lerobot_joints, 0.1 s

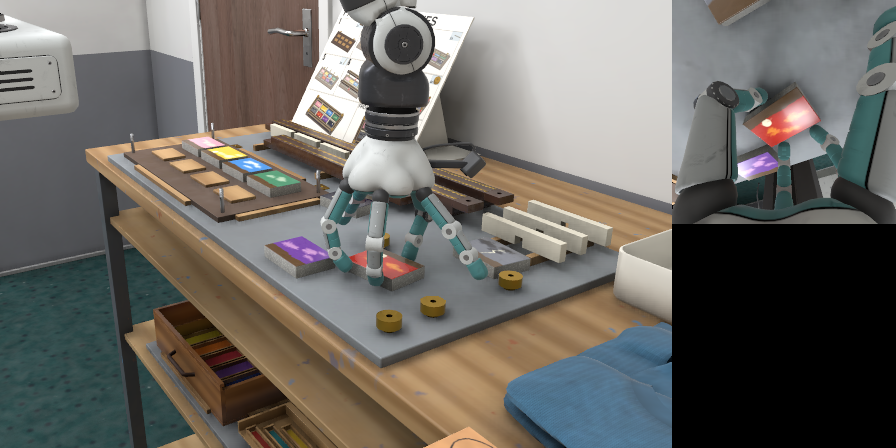R joints 31 43 112 -5 27 146, 455 -247 32, -6 -1 -100, -99 -13 6, 71, tips 0 -44 147, 113 -36 129, 25 35 147, -25 35 147, -113 -37 129. Torso joints 776. Base. Camera -13 -855 369, 51 78 -36, 83 -55 0
{"j1.pos": 30.9, "j2.pos": 43.0, "j3.pos": 112.0, "j4.pos": -4.6, "j5.pos": 27.4, "j6.pos": 145.8, "grip.pos": 45, "thumb_x.pos": 0.0, "thumb_y.pos": -44.1, "thumb_z.pos": 146.8, "index_x.pos": 112.8, "index_y.pos": -36.3, "index_z.pos": 129.1, "middle_x.pos": 25.5, "middle_y.pos": 35.4, "middle_z.pos": 147.0, "ring_x.pos": -25.4, "ring_y.pos": 35.3, "ring_z.pos": 147.2, "little_x.pos": -113.2, "little_y.pos": -36.7, "little_z.pos": 128.8, "t1.pos": 775.8, "forward.pos": 0.0, "left.pos": 0.0, "turn_left.pos": 0.0}

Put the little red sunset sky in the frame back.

{"j1.pos": 30.9, "j2.pos": 43.1, "j3.pos": 112.1, "j4.pos": -4.6, "j5.pos": 27.3, "j6.pos": 145.9, "grip.pos": 45, "thumb_x.pos": 0.0, "thumb_y.pos": -43.1, "thumb_z.pos": 146.8, "index_x.pos": 112.5, "index_y.pos": -36.3, "index_z.pos": 129.2, "middle_x.pos": 25.0, "middle_y.pos": 34.5, "middle_z.pos": 147.0, "ring_x.pos": -24.4, "ring_y.pos": 33.9, "ring_z.pos": 147.2, "little_x.pos": -113.2, "little_y.pos": -37.0, "little_z.pos": 129.0, "t1.pos": 775.8, "forward.pos": 0.0, "left.pos": 0.0, "turn_left.pos": 0.0}
